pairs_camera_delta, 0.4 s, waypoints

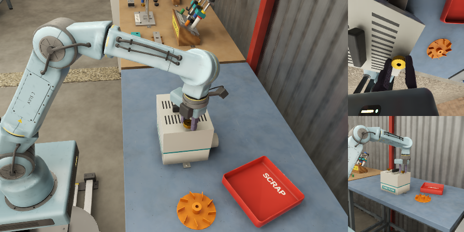R 53 26 781, -4 73 69, 68 52 -51, 29. Base. Camera 715, 3 -73 -68

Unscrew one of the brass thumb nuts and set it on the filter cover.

position x=+4 y=-11 z=+3 rotation rx=+1.4 ry=-32.2 rz=-29.8 grip=-29 | base forward=+0 left=+0 turn_left=+0.0
